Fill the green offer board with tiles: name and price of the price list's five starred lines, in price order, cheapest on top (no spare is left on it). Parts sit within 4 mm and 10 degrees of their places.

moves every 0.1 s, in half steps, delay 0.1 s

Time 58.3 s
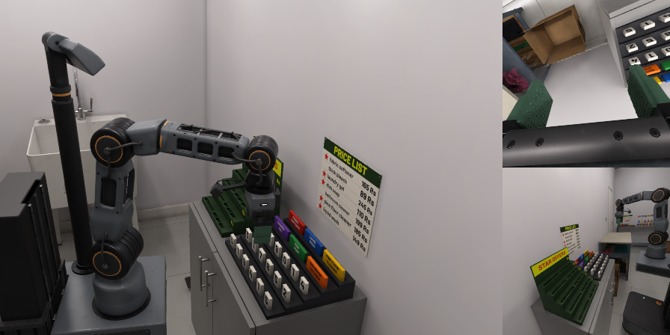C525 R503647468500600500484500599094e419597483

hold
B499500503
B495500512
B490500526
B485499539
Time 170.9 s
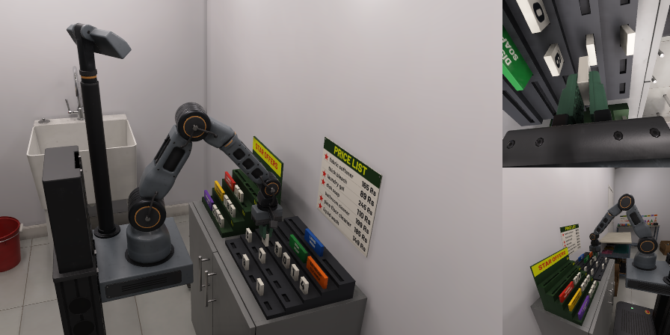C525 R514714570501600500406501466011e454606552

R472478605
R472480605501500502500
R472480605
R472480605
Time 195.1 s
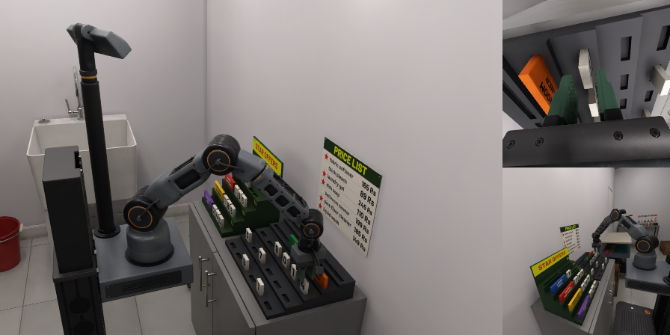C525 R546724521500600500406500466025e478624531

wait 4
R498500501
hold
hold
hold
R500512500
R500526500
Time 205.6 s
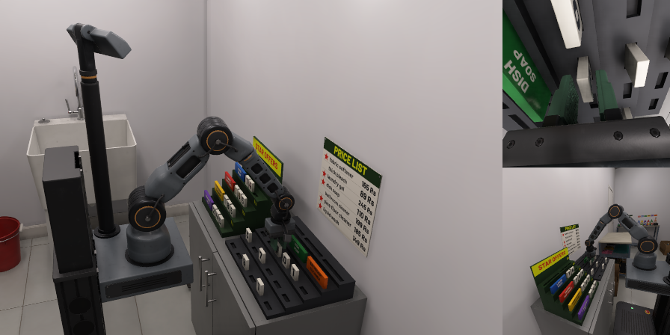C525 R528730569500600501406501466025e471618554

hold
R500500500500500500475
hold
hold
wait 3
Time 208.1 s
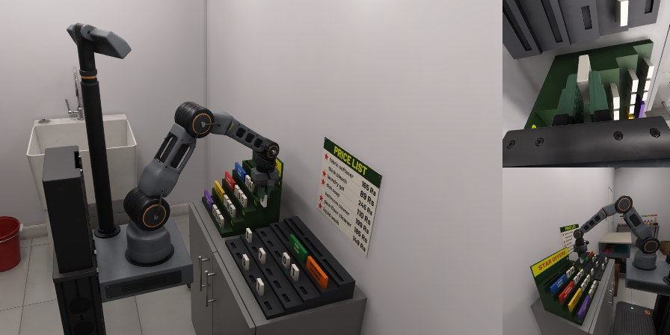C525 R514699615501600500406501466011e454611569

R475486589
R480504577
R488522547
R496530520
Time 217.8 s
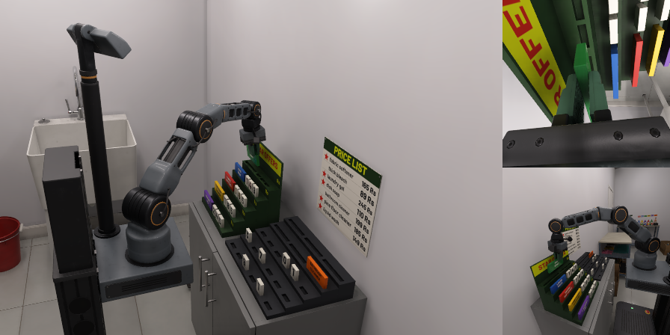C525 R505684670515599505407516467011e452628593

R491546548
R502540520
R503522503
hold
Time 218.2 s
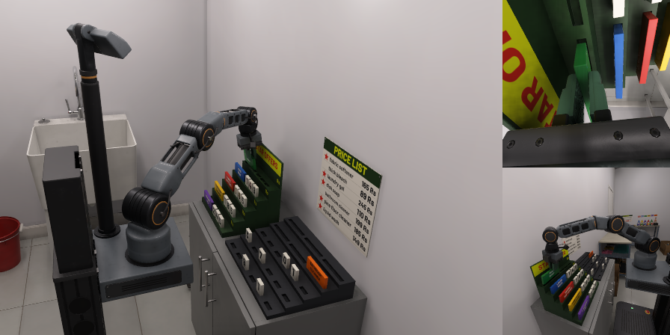C525 R504691675515599506407516467011e453635599

hold
R502498499
hold
hold
R500504500
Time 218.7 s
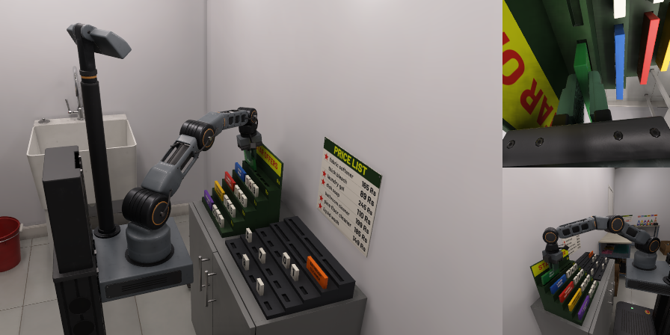C525 R504690675515599506407516467011e453635599

R500508500
R502510499
R502510499
R500510500
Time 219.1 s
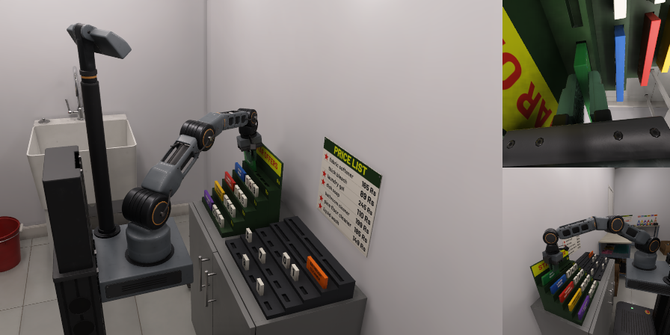C525 R504692675515599506407516467011e454635599

R500510500
R500508500
R500506500
R500504500
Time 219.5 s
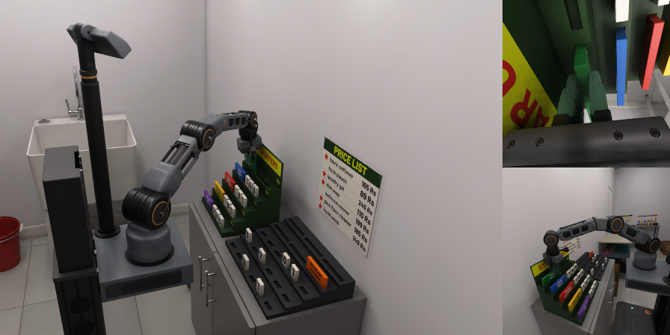C525 R504694675515599506407516467011e454636599

hold
hold
R500502500501500502520
hold
hold
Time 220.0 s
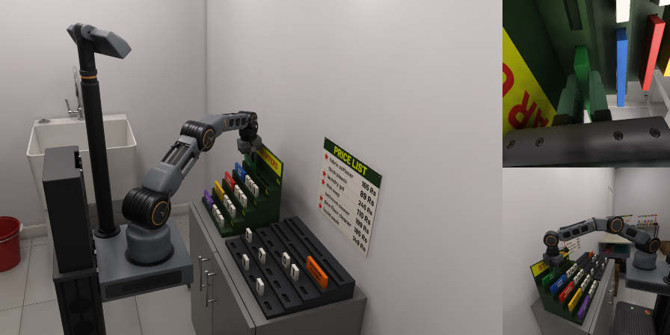C525 R505695675515599507407516467013e454636599

hold
hold
hold
R500496500
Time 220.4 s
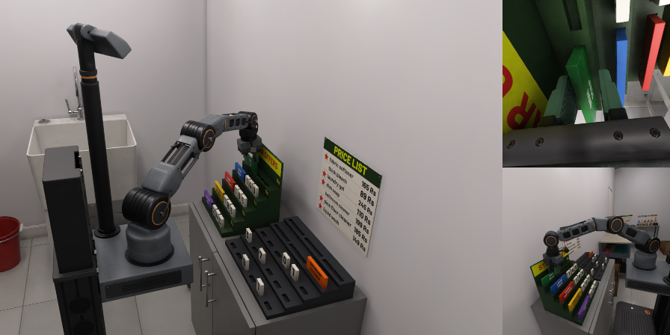C525 R504695675515599507407516467031e454636599

R500478497
R501462492
R502462466
R501470435500500500494
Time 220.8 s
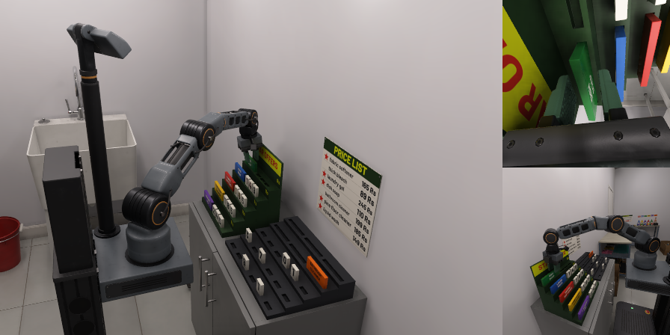C525 R505690673515599507407516467031e453631596

R502486408
R501504395498500501500
R503518391497500503500
R503522391
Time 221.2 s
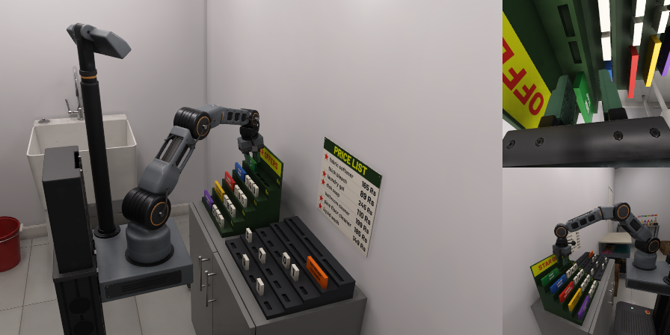C525 R506689650514599506407515467025e449615581

R502524394498500504500
R502526394497500505500
R504528393
R502528394498500504500
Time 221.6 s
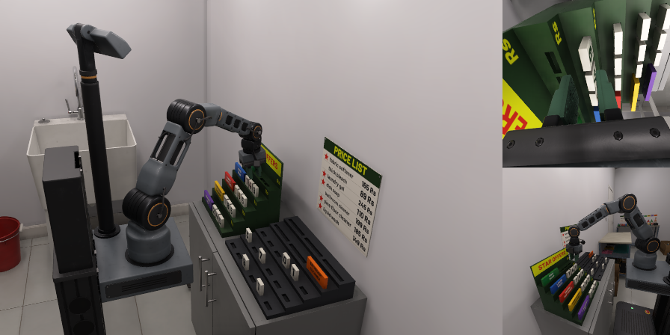C525 R507693629512599505407513467025e447607569

R502526394497500505500
R502526394497500505500
R502526394498500504500
R501528392497500505500
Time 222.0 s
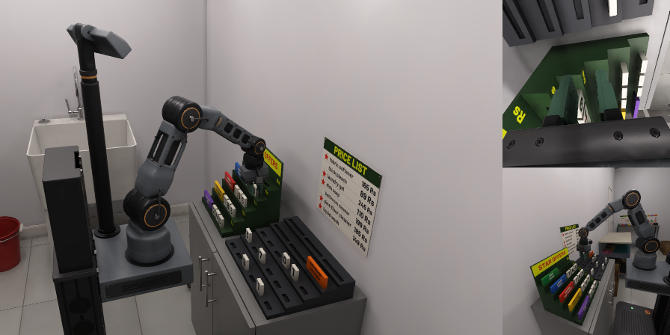C525 R507699606508600504406509466025e445603559

R502528394497500505500
R502526394497500505500
R502526394
R502526394497500503500
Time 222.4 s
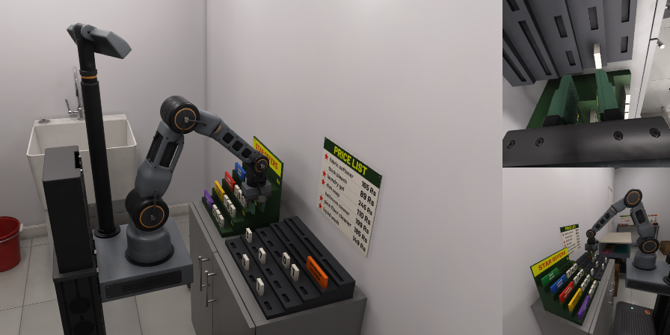C525 R508706579504600503406505466025e445602552

R505526394497500505500
R505526394
R502530394497500503500
R504530395497500503500
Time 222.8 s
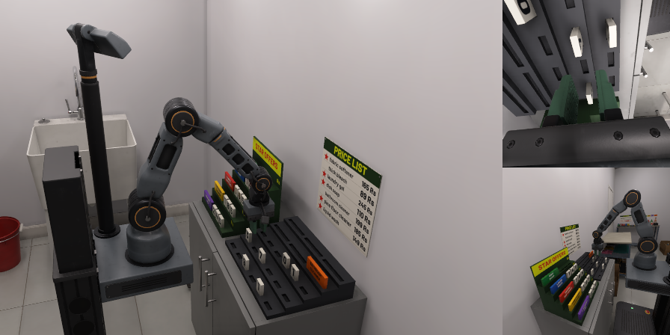C525 R509711559502600502406502466025e448602545

R504534395
R505538397498500501500
R505548403
R507554417
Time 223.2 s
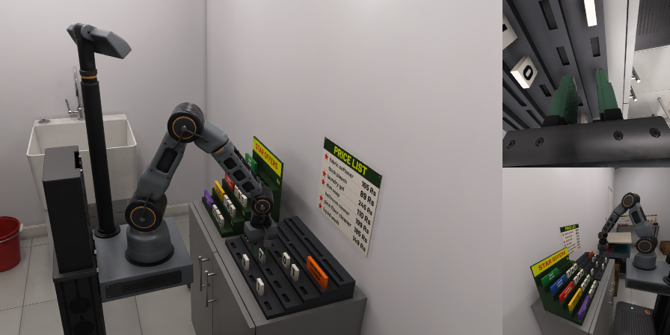C525 R510721533500600501406501466025e455605538

R506550447
R504542475
R502524493
R502508499
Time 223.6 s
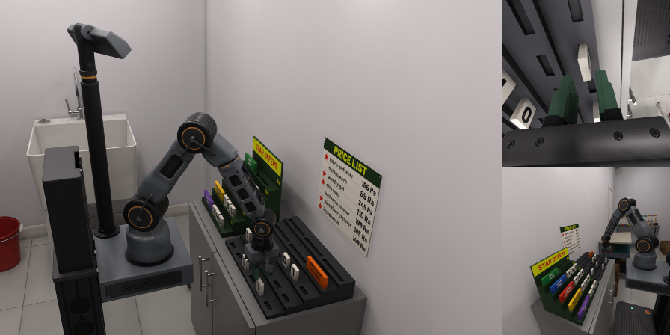C525 R510729526500600501406500466025e462610534

hold
hold
hold
hold
R500514500
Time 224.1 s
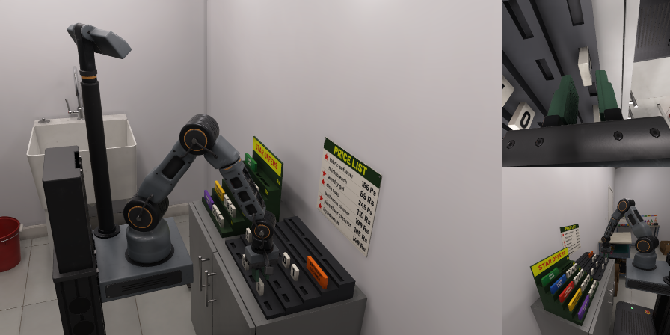C525 R510729526500600501406501466025e462610534

R500526500
R500530500
R500526500
R500516500
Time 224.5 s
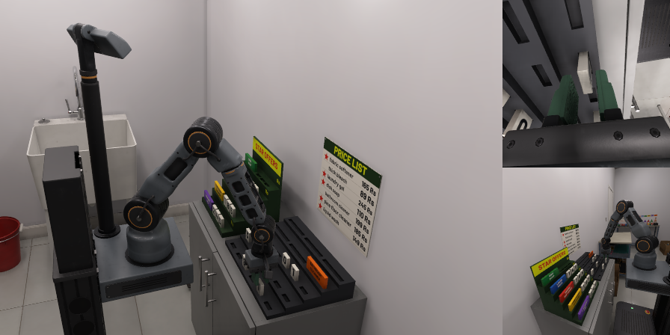C525 R510735526500600501406500466025e466613533

hold
hold
R500500500500500500475
hold
hold
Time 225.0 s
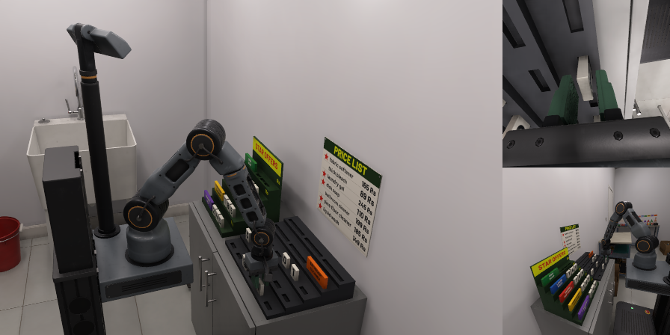C525 R510736526500600501406500466025e467613533

hold
hold
hold
hold
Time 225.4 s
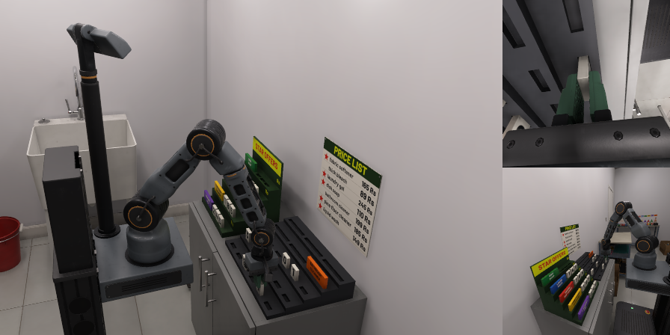C525 R510736526500600501406500466011e467613533

hold
R500480500
R500458506
R500442530
R499436557
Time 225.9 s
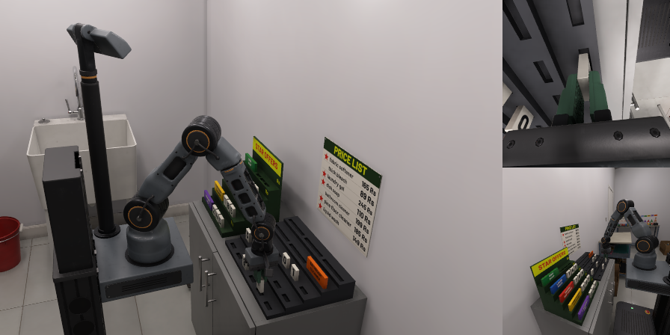C525 R510728529500600501406501466011e461609535

R499438581500500500500
R498448592
R499456599502500499500
R501458601503500497500
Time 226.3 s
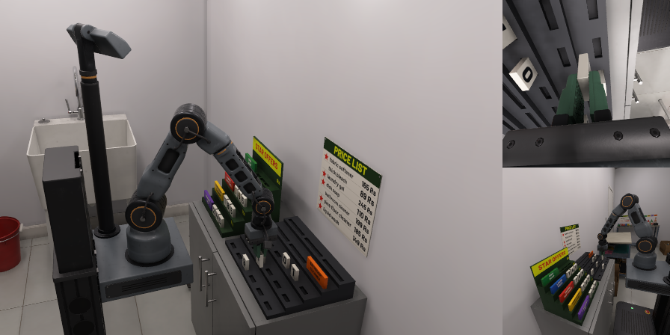C525 R510715551501600500406501466011e451604543

R499460602503500495500
R499464605
R500464606503500497500
R501464603505500496500
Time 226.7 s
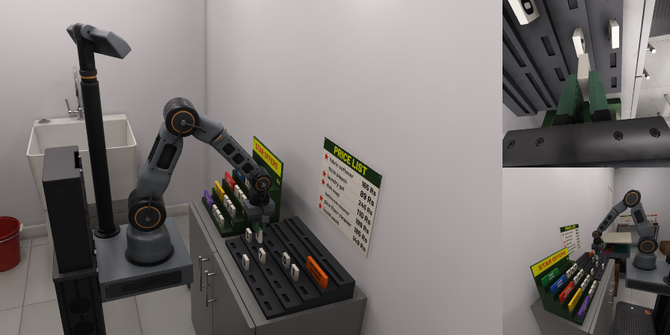C525 R510708571504600501406504466011e446602549

R501464603503500495500
R501464603503500495500
R502464605503500495500
R501464603
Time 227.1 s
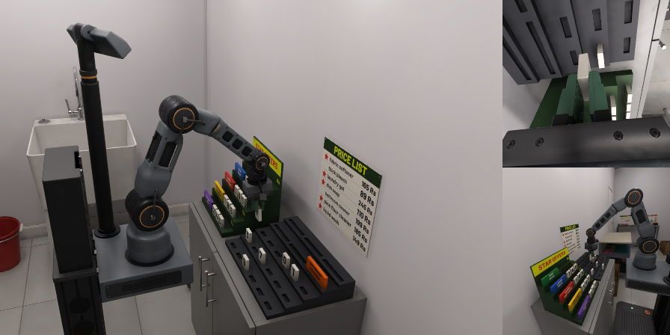C525 R509700593508600503406509466011e444602555

R501464603502500496500
R501464603503500495500
R501464603503500495500
R501464603
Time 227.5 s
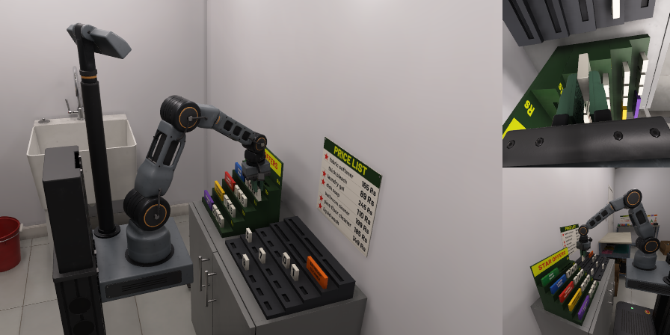C525 R509692616512599504407513466011e445605563

R501466603503500497500
R501468603503500497500
R502472605502500496500
R505480605
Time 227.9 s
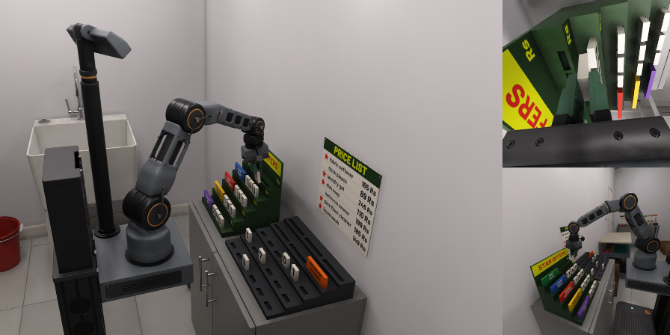C525 R509684642514599505407515467011e448611575

R506498601
R507518590502500499500
R508532557
R507536526
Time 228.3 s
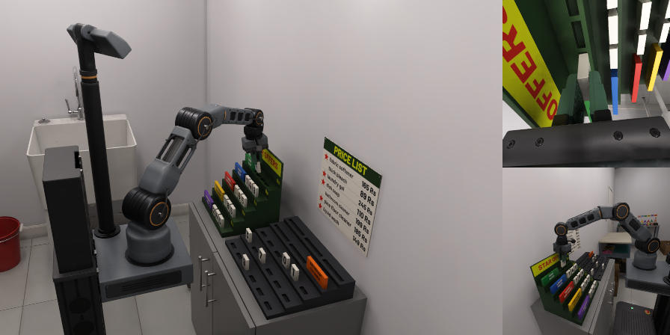C525 R509688658515599505407516467011e453622587

R505522506
hold
hold
hold
hold
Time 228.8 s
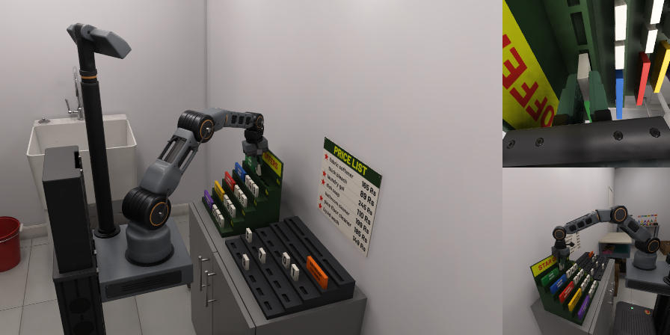C525 R510690659515599506407516467011e454623588

hold
R502502499
R500506500
R500510500
R500510500
R500510500
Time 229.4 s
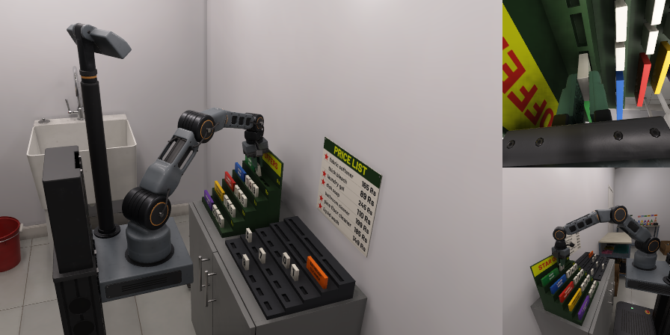C525 R510692659515599506407516467011e454624589

R500510500
R500510500
R500508500
R500506500
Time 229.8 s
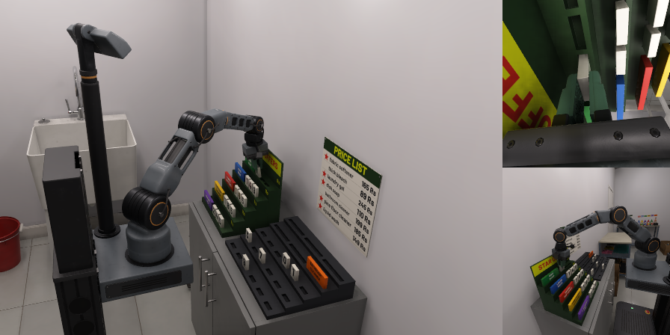C525 R510694659515599506407516467011e454624589

hold
hold
R500502500501500502520
hold
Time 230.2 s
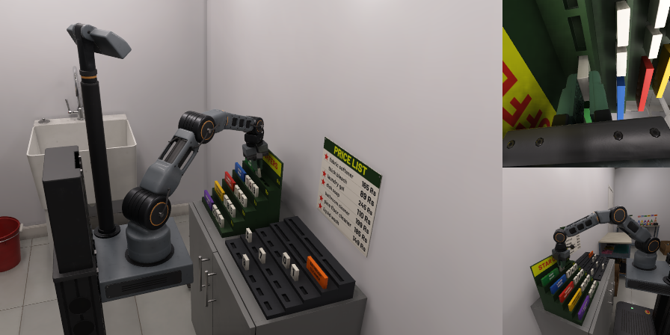C525 R510694659515599507407516467011e454624589

hold
hold
hold
hold
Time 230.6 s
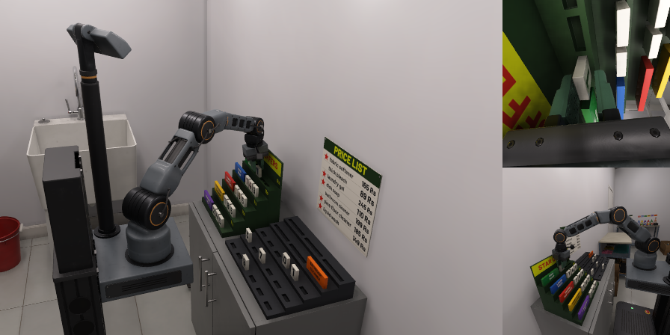C525 R510695659515599506407516467031e454624589

R502496499
R500480497
R499464493
R499460472
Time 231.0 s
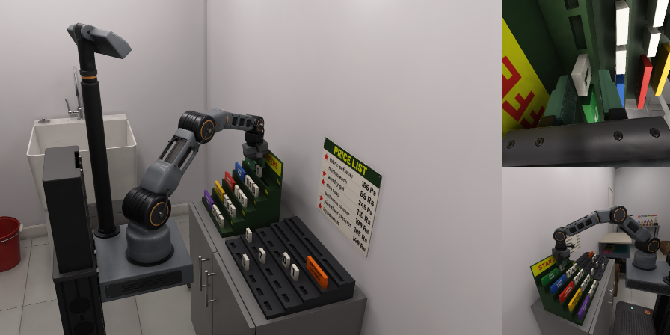C525 R510691658515599507407516467031e454623588

R499466445500500500494
R500482418
R500500404498500501500
R501512398497500503500
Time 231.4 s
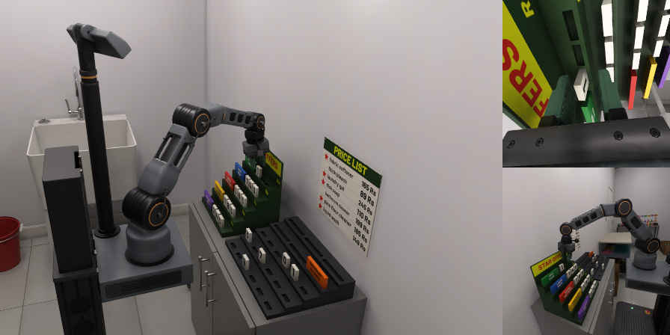C525 R511687639514599506407516467025e450613577

R501518398498500504500
R499520397498500504500
R501522398498500504500
R505524400497500505500
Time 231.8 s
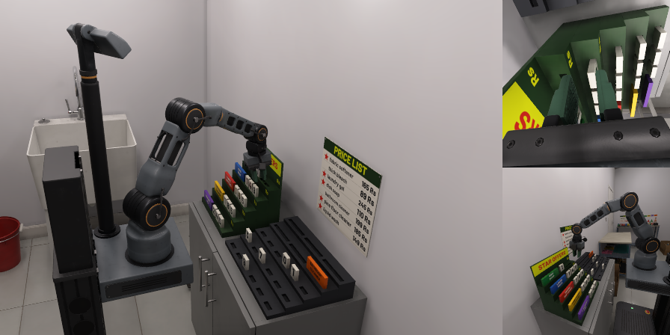C525 R511692616511599506407512466025e447606565

R508524400
R512524402497500505500
R515524402497500505500
R522526401497500505500
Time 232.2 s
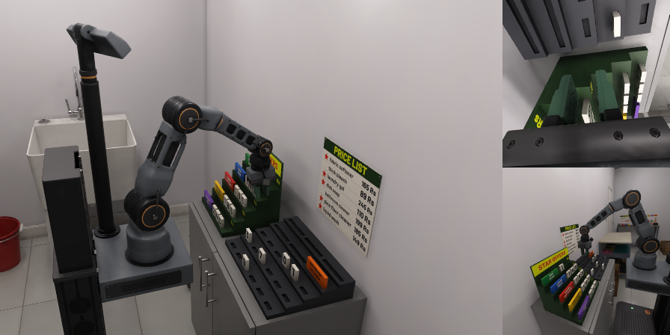C525 R514697595507600504406508466025e447604557

R525524401497500505500
R527524404
R531524406498502504500
R537524406497500505500
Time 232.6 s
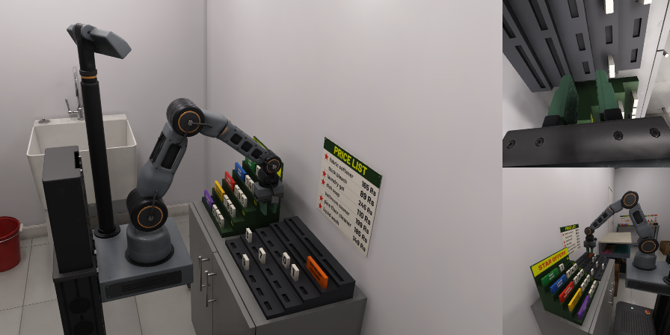C525 R520702576504600503406505467025e451604551

R544524408497500505500
R544526411
R544528411497500503500
R545532412
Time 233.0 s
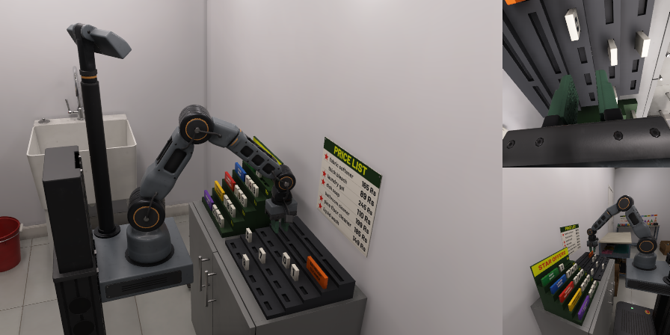C525 R530707556501600501406501466025e460608546

R545536415498500501500
R540544422
R534552433
R522550459
